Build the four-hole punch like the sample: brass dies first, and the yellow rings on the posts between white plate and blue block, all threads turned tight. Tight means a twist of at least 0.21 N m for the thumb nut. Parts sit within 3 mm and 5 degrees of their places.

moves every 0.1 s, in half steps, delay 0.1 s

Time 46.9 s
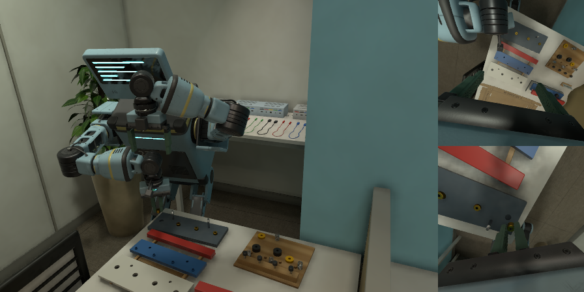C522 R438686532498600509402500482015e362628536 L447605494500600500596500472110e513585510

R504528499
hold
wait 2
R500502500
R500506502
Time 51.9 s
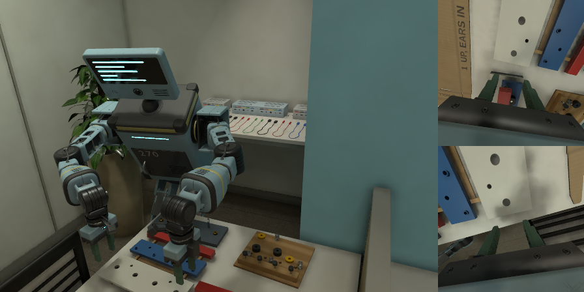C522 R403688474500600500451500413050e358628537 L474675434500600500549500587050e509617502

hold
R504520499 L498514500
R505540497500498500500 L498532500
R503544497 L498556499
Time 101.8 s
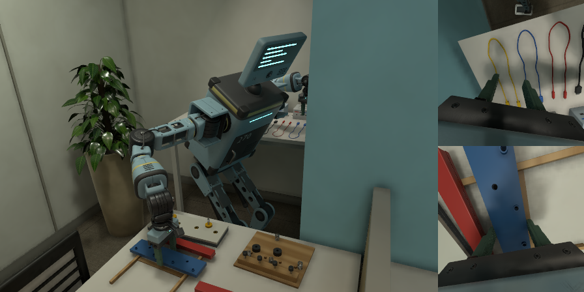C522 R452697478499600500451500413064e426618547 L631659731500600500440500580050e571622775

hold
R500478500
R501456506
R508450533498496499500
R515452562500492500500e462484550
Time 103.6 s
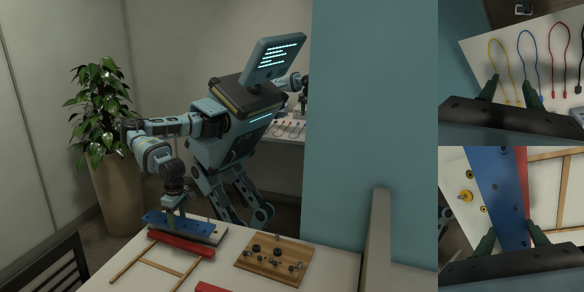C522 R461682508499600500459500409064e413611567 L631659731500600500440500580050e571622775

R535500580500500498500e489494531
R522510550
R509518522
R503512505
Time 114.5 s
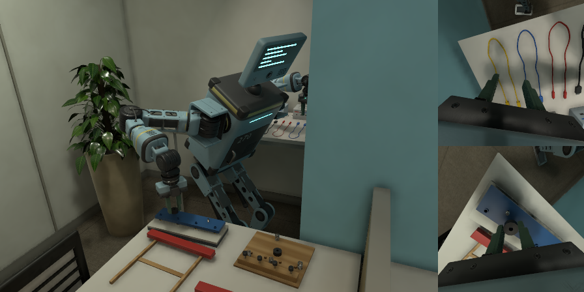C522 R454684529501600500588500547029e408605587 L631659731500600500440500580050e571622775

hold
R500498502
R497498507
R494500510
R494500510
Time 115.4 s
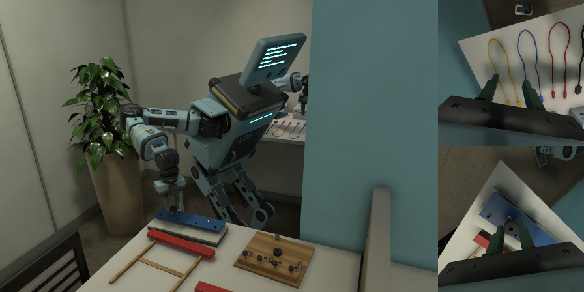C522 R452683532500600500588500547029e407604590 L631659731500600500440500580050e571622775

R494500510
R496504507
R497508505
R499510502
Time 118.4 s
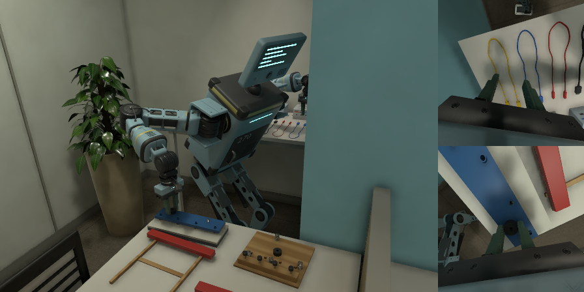C522 R450687534500600500424500435029e407605592 L631659731500600500440500580050e571622775

R501500498500618498500e499508502
R501500498500618498500
R501500498500618498500e499508502
R501500498500618498500
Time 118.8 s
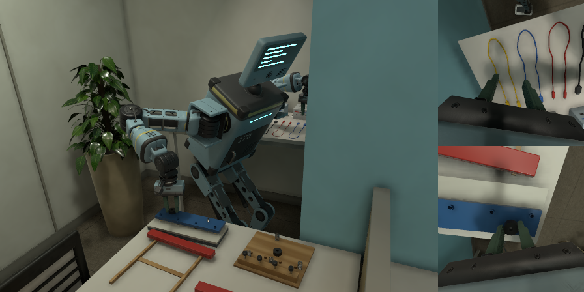C522 R451687534500600500402500519029e407606592 L631659731500600500440500580050e571622775

R501500498499618496500e499508504
R501500498499618496500e497510507
R501500498500618498500e499510502
R501500498500618498500
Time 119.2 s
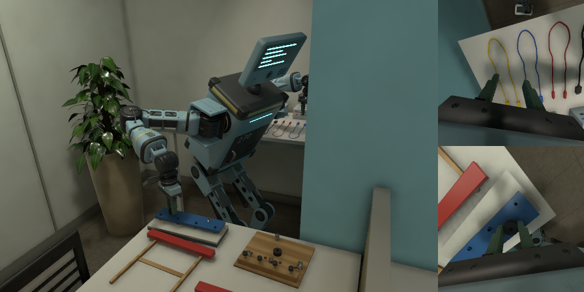C522 R451687534500600500453500588029e406607592 L631659731500600500440500580050e571622775

R501500498500618498500e499508504
R500500500500618498500
R500500500500602498510e499508504
R500500500500520500509
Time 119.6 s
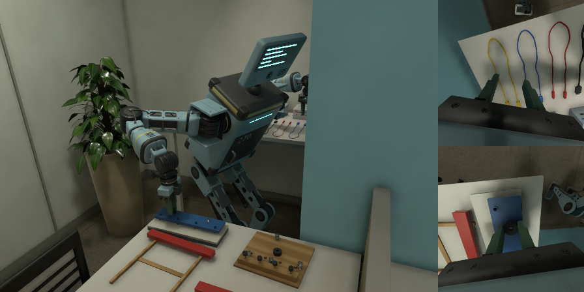C522 R451688534500600500538500593029e406608593 L631659731500600500440500580050e571622775

R500500500500434500500e500500500
R500500500500394500500
R500500500498388500500e500498502
R500500500498388500500
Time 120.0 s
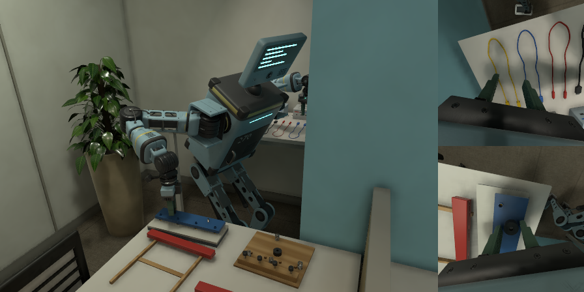C522 R451687534500600500492500600038e406608593 L631659731500600500440500580050e571622775

R500500500498388500500e500496500
R500498500500386500500
R500500500500386500500e500498500
R500500500498388500500
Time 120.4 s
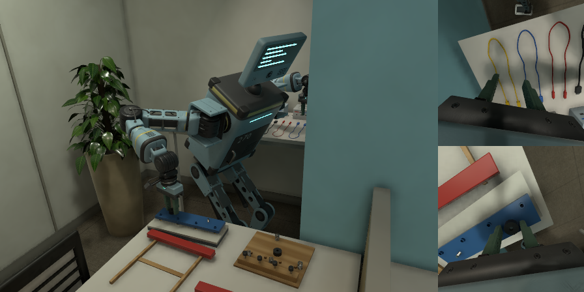C522 R451687534501600500420500559038e407606592 L631659731500600500440500580050e571622775

R500498500498388500500e500498502
R500498500498388500500
R500500500500388500500e500500500
R500500500500386500500
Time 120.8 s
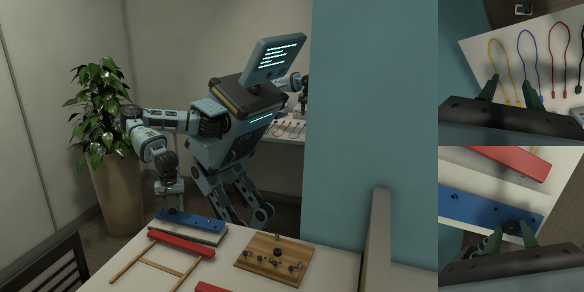C522 R451687534501600499402501479038e407606592 L631659731500600500440500580050e571622775

R500500500498386500500e500498500
R500500500498388500500
R500500500500388500500e500498500
R500500500500388500500
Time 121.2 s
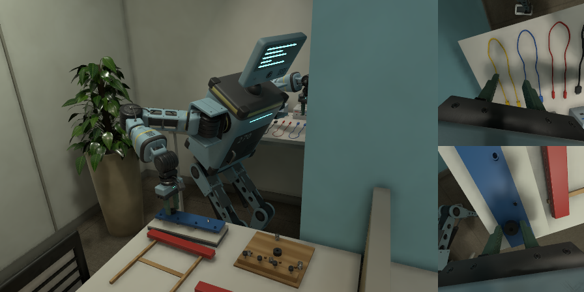C522 R451687534501600500452500412038e407605592 L631659731500600500440500580050e571622775

R500500500498388500500e500500500
R500500500498386500500
R500500500498386500500e500498500
R500500500498388500500
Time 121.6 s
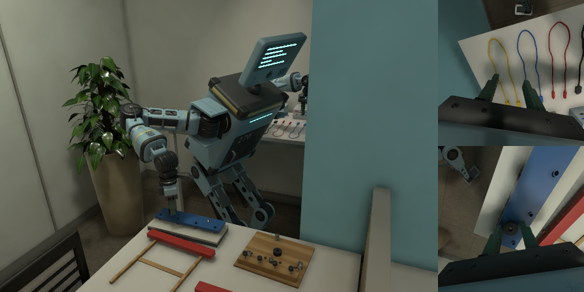C522 R451687534501600500535499407038e407604592 L631659731500600500440500580050e571622775

R500498500498388500500e500500502
R500498500500388502500
R500500500500388502500e500500498
R500500500498388500500
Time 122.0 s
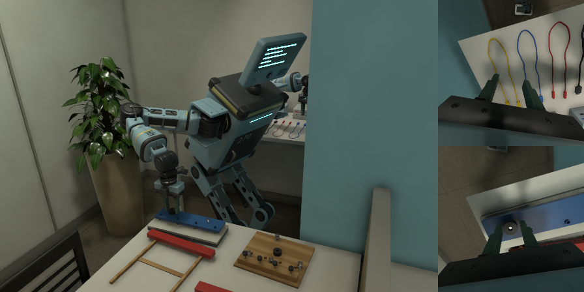C522 R451687534501600500594499465038e407604592 L631659731500600500440500580050e571622775

R500500500498388500500e500500500
R500500500500390500479
R500500500500454500500e500500500
R500500500500546500500
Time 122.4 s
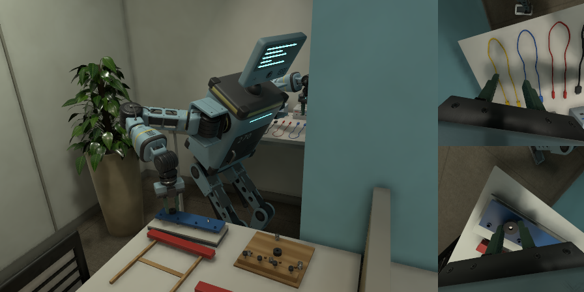C522 R451687534501600500591499541029e407603592 L631659731500600500440500580050e571622775

R500500500500598500500e500504500
R500500500502612500500
R502500500502614500500e498506500
R502500501502614500500
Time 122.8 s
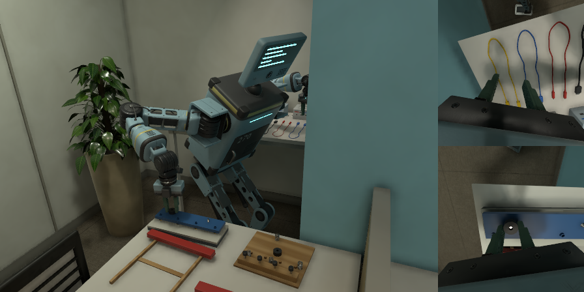C522 R451687534501600500596499472029e407603592 L631659731500600500440500580050e571622775

R502500501500612498500e500504502
R502500501500612498500e499506504
R502500500501614498500
R504500499501614498500e500504498
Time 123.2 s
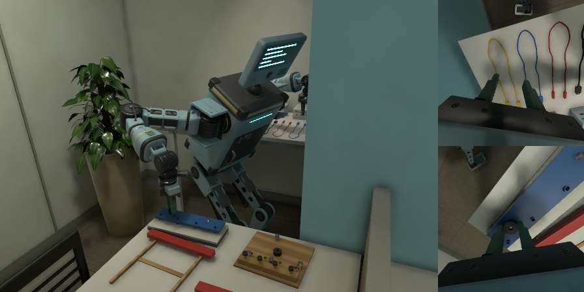C522 R450687534500600499542499409029e407604592 L631659731500600500440500580050e571622775

R504500499501612498500
R504500499501612498500e499506502
R504500499501612498500
R504500499501612498500e498508500
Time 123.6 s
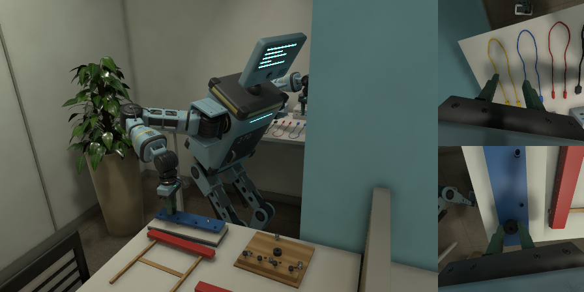C522 R450687534500600500459500409029e407605592 L631659731500600500440500580050e571622775

R504500499501614498500
R503500497501614498500e498506500
R503500497501612498500
R501500498501612498500e499508502
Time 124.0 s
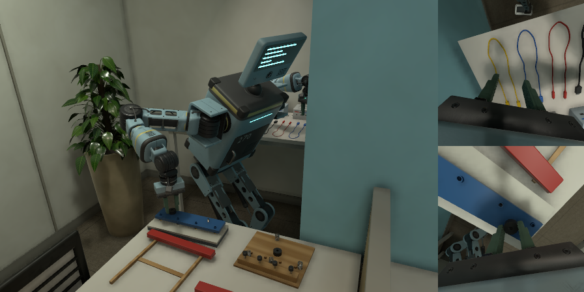C522 R451687534500600500404500472029e407605592 L631659731500600500440500580050e571622775

R501500498501612498500
R501500498500614498500e499508502
R501500498500614498500
R501500498500614498500e499508502
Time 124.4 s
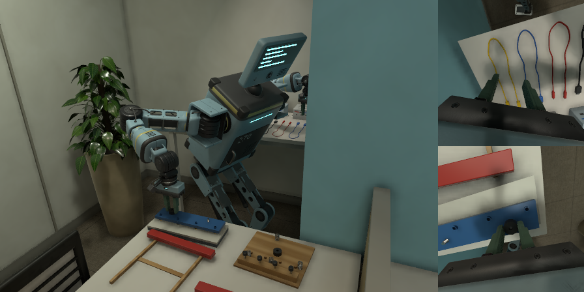C522 R451687534500600500416500554029e407606592 L631659731500600500440500580050e571622775

R501500498500612498500
R501500498500612498500e499508502
R500500498500612498500
R500500498500614498500e499506504
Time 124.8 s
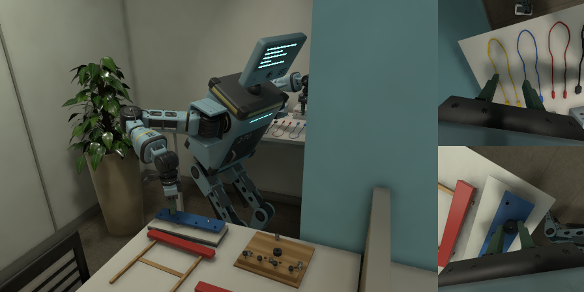C522 R451687534500600500485500599029e406607592 L631659731500600500440500580050e571622775

R500500500500614498500
R500500500500592500500e499508502
R500500500500546500500
hold
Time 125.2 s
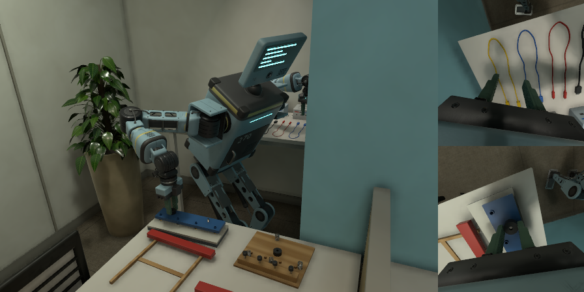C522 R451687534500600500555500584029e406608593 L631659731500600500440500580050e571622775

hold
R500500500500452500510
R500500500500406500500e501496498
R500500500498390500500
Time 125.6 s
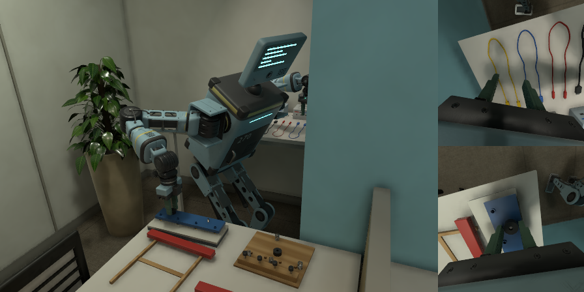C522 R451687534501600500534500594038e406608593 L631659731500600500440500580050e571622775

R500500500498388500500e500498500
R500500500498386500500
R500500500500386500500e501498498
R500500500500388502500
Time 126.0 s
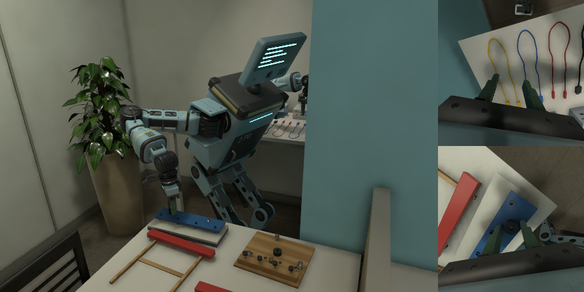C522 R451687534501600500451501587039e406607593 L631659731500600500440500580050e571622775

R500500500498388500500e500498502
R500500500498388500500
R500500500498388500500e500498500
R502500500500388500500
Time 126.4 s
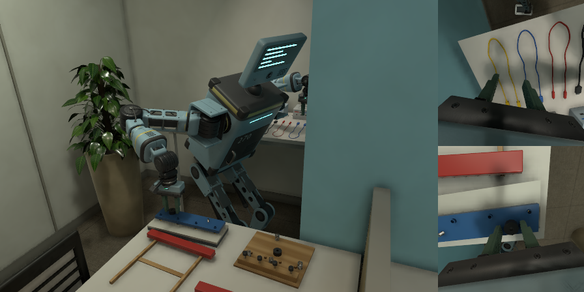C522 R451687534501600500402501521039e407606593 L631659731500600500440500580050e571622775

R500500500500388500500e500500500
R500500500498388500500
R500500500498388500500e500498500
R500500500498388500500
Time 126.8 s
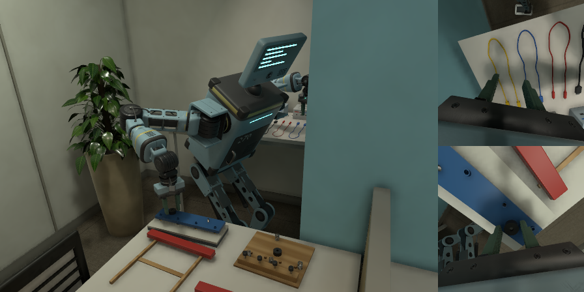C522 R451687534501600500420500440039e407605592 L631659731500600500440500580050e571622775

R500500500500388500500e500498500
R500500500500388502500
R500500500498386500500e500500500
R500500500498386500500
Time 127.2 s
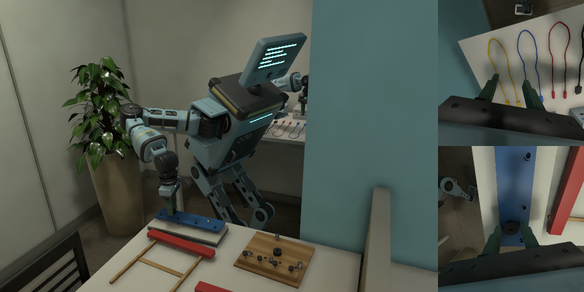C522 R451687534500600500492500400039e407604592 L631659731500600500440500580050e571622775

R500500500500388500500e500500500
R500500500500388500500
R500500500498388500500e500498502
R500500500498388500500
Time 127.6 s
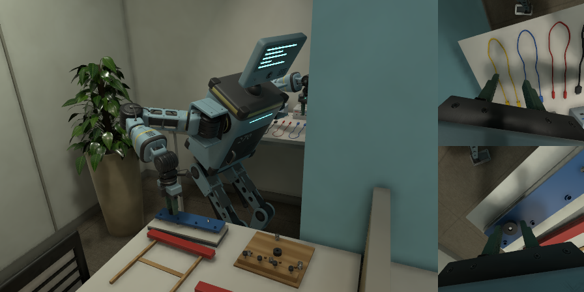C522 R451687534501600500570499429039e407604592 L631659731500600500440500580050e571622775

R500500500500388502500e499500496
R500500500499388502500
R500500500498386500500e500500502
R498500500500390500478
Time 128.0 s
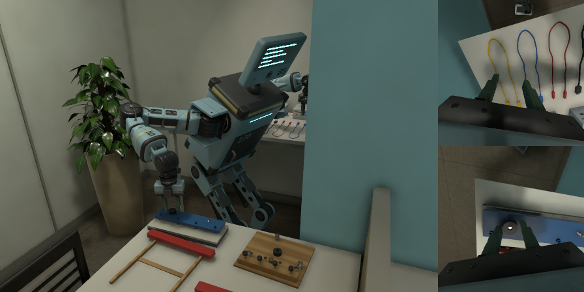C522 R451687534500600499600500506039e407603591 L631659731500600500440500580050e571622775

R500500500500456500500
R500500500500546500500e499504502
R502500500500598500500
R502500500502612500500e498504500
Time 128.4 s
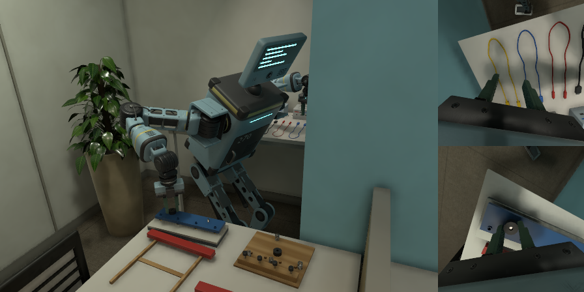C522 R451687534501600500599499514029e407603592 L631659731500600500440500580050e571622775

R502500500502614500500
R502500500502614500500e498506500
R502500500500612498500
R502500500500612498500e499504502
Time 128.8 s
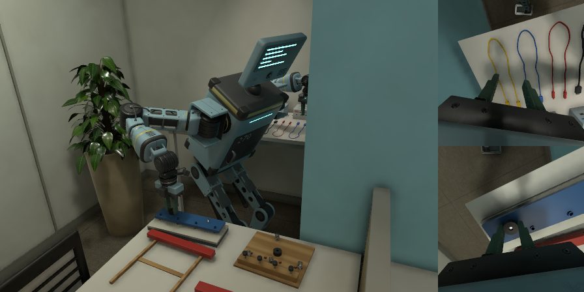C522 R451687534500600500575500434029e407604592 L631659731500600500440500580050e571622775

R502500500501614498500
R502500500501614498500e499506502
R502500500500612498500
R502500500500612500500e499508502
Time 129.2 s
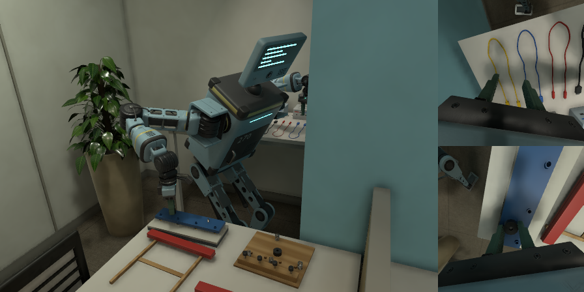C522 R450687534500600500499500400029e407604592 L631659731500600500440500580050e571622775

R502500500501612498500
R502500500501614498500e498506500
R502500500501614498500
R502500500501612498500e500506500
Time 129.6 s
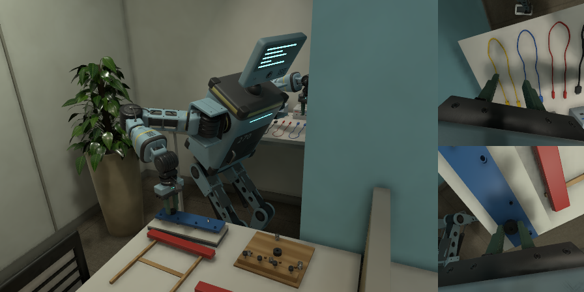C522 R450687534500600499424500435029e407605592 L631659731500600500440500580050e571622775

R502500500501612498500
R501500498501614498500e498510500
R501500498501614498500
R501500498501612498500e499508502
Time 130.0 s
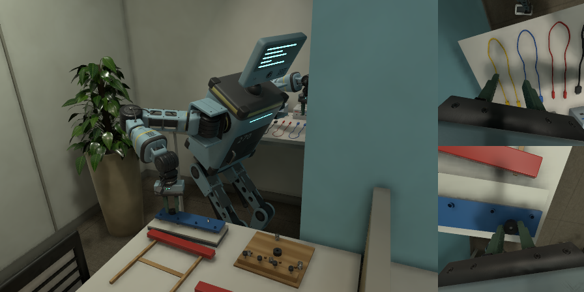C522 R451687534500600500401500515029e407606592 L631659731500600500440500580050e571622775

R501500498500612498500
R501500498500614498500e499508502
R501500498500614498500
R501500498500612498500e499508502
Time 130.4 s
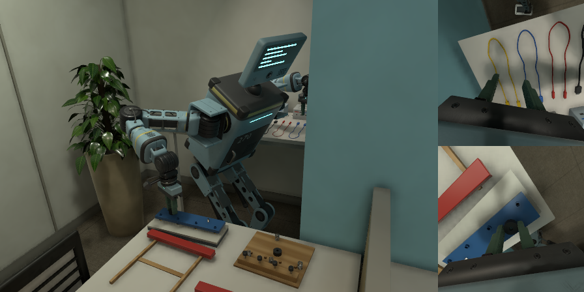C522 R451687534500600500447500585029e407607592 L631659731500600500440500580050e571622775

R502500500500612498500
R502500500500614498500e499508504
R502500500500614498500
R502500500500570498510
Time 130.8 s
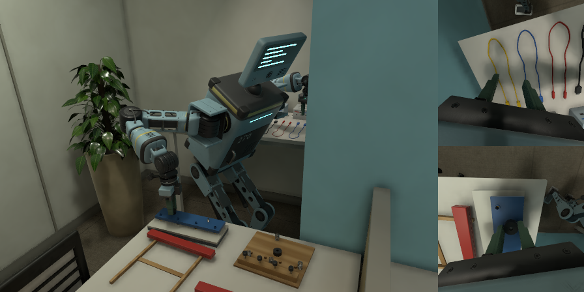C522 R451688534500600500529500596029e406608593 L631659731500600500440500580050e571622775

R502500500500480500509e499504502
R500500500500412500500
R498500500498390500500e500498502
R498500500498388500500
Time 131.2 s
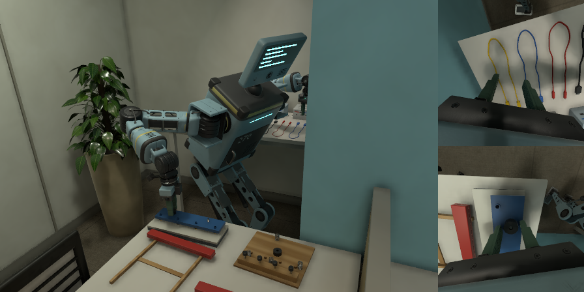C522 R451688534501600500517500599038e406608592 L631659731500600500440500580050e571622775

R500500500500386500500e500498500
R500500500500386500500
R500500500498388500500e500498502
R500500500498388500500
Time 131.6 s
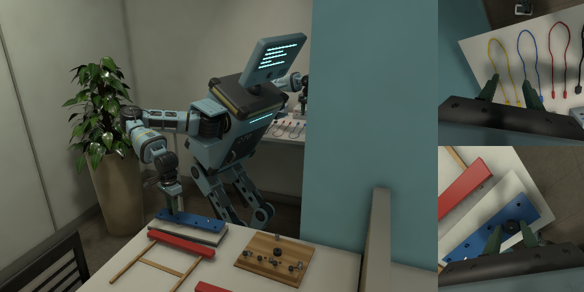C522 R451688534501600500428501570038e407607592 L631659731500600500440500580050e571622775

R500500500498388500500e501498498
R500500500500388500500
R500500500500388500500e500498500
R500500500498386500500
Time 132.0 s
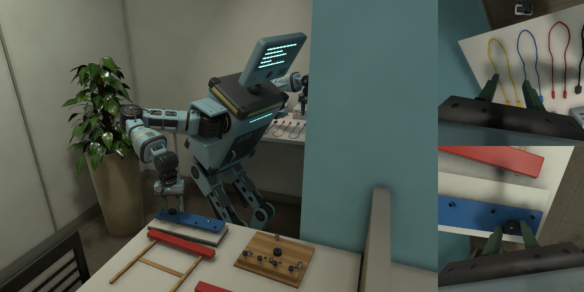C522 R451688534501600500400501492038e407606592 L631659731500600500440500580050e571622775

R500500500498386500500e500498500
R500500500498388500500
R500500500500388500500e500500500
R500500500500388500500
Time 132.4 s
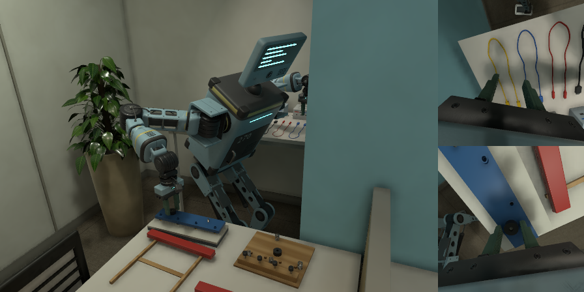C522 R451688534501600500441500419038e407605592 L631659731500600500440500580050e571622775

R500500500498388500500e500498500
R500500500498388500500
R500500500498388500500e502498500
R500500500498386500500e500502502
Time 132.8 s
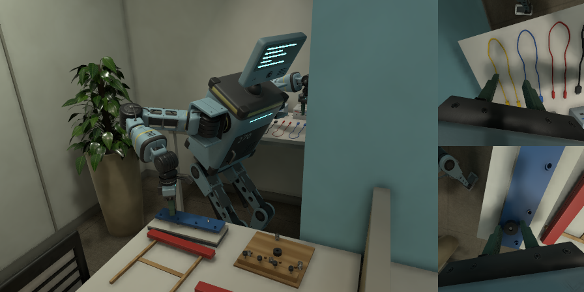C522 R451688534501600500522499402038e407604592 L631659731500600500440500580050e571622775

R500500500500386502500
R500500500500388502500e501498496
R500500500500388500500
R500500500498388500500e500500500
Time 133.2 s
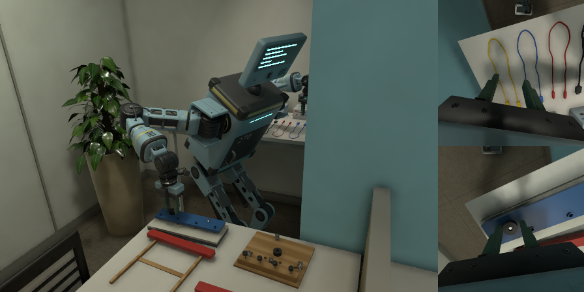C522 R451688534501600500588499453038e407604591 L631659731500600500440500580050e571622775

R500500500498388500500
R500500500500386500500e500498500
R500500500500398500500
R500500500498440500500
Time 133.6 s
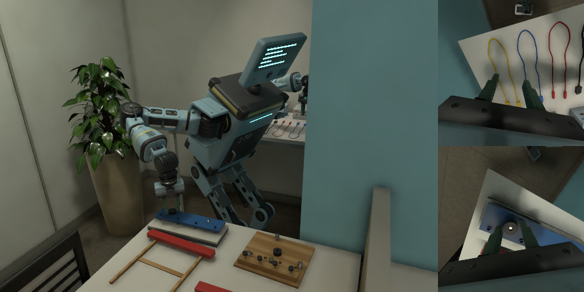C522 R451688534501600500594499535038e407603591 L631659731500600500440500580050e571622775

R500500500498480500500
hold
hold
R500500500502548500479e498506500
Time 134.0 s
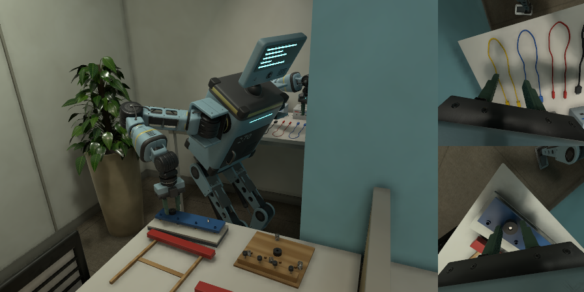C522 R451688534501600499586499550038e407603591 L631659731500600500440500580050e571622775

R500500500502596500500
R502500500502612500500e498504500
R502500500502612500500
R502500500500612500500e498506500
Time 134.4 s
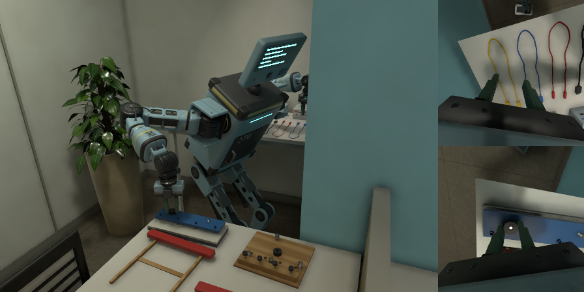C522 R451688534501600500599499485029e407603591 L631659731500600500440500580050e571622775

R502500500500612498500
R502500500501612498500e499506502
R502500500501612498500
R502500500501614498500e499506502
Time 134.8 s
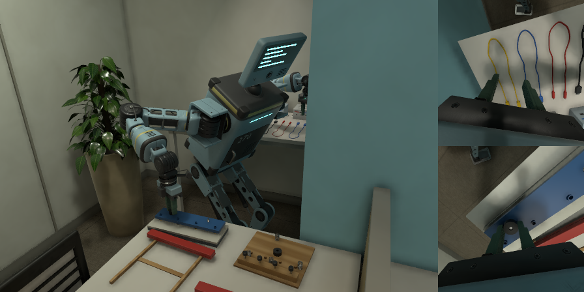C522 R450688534500600500554500416029e407604592 L631659731500600500440500580050e571622775

R502500500500614500500
R504500499502614500500e498506500
R504500499501612498500
R504500499500612498500e499506502
